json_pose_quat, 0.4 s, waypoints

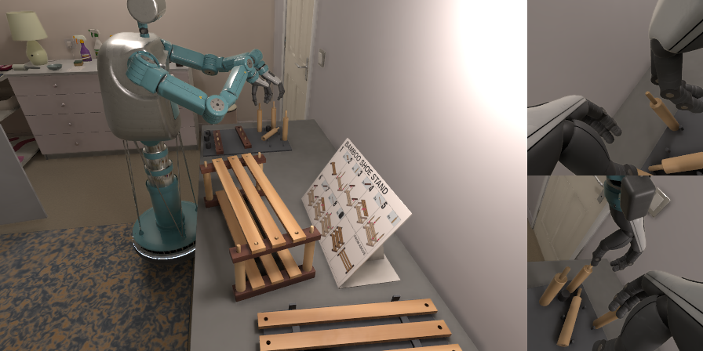R 556 -48 231, 0 -1 -100, 92 40 0, 44, tips 15 17 124, 21 76 125, 4 76 125. L 645 55 212, -1 0 -100, -94 34 1, 43, tips 15 -17 124, 21 -76 125, 4 -76 125. Base. Camera 260 -1494 767, 18 81 -55, 98 -21 0
{"right": {"position": [0.556, -0.048, 0.231], "rotation": [0.001, 0.549, 0.836, -0.003], "gripper": 0.044, "thumb": [0.015, 0.017, 0.124], "index": [0.021, 0.076, 0.125], "middle": [0.004, 0.076, 0.125]}, "left": {"position": [0.645, 0.055, 0.212], "rotation": [0.004, 0.576, -0.817, -0.002], "gripper": 0.043, "thumb": [0.015, -0.017, 0.124], "index": [0.021, -0.076, 0.125], "middle": [0.004, -0.076, 0.125]}, "base": [0.000, 0.000, 0.000]}

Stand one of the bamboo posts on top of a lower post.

{"right": {"position": [0.556, -0.049, 0.231], "rotation": [0.001, 0.550, 0.835, -0.002]}, "left": {"position": [0.645, 0.054, 0.212], "rotation": [0.003, 0.576, -0.817, -0.002], "gripper": 0.044}, "base": [0.008, 0.046, 0.000]}
